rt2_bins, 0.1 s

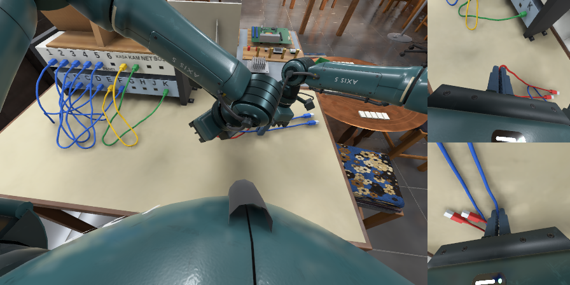R 518 -84 14, -8 24 -97, -95 -32 0, 4. L 410 88 126, 40 53 -75, 80 -60 1, 4. Base. Head 8 52. Camera 103 11 460, 61 9 -79, 14 -99 0

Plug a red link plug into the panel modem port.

0 128 128 130 128 128 128 255 127 129 138 128 128 128 255 128 128 128 128 128
